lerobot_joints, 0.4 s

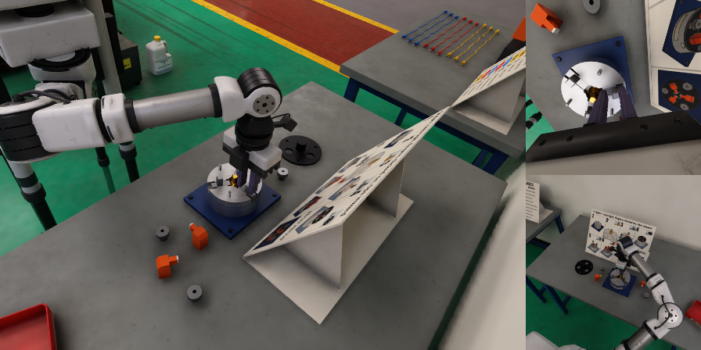R joints 34 113 -81 92 -67 98 -32, 731 142 932, 0 0 -100, 100 7 0, 20. Torso joints 466. Base. Camera 1065 -232 1467, -44 55 -71, 70 70 12
{"j1.pos": 33.8, "j2.pos": 112.8, "j3.pos": -80.5, "j4.pos": 92.0, "j5.pos": -66.8, "j6.pos": 97.9, "j7.pos": -32.3, "grip.pos": 19, "t1.pos": 466.4, "forward.pos": 0.0, "left.pos": 0.0, "turn_left.pos": 0.0}

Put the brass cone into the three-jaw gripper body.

{"j1.pos": 34.1, "j2.pos": 113.3, "j3.pos": -79.8, "j4.pos": 92.2, "j5.pos": -66.2, "j6.pos": 98.3, "j7.pos": -32.2, "grip.pos": 19, "t1.pos": 466.4, "forward.pos": -0.1, "left.pos": 0.1, "turn_left.pos": 0.0}
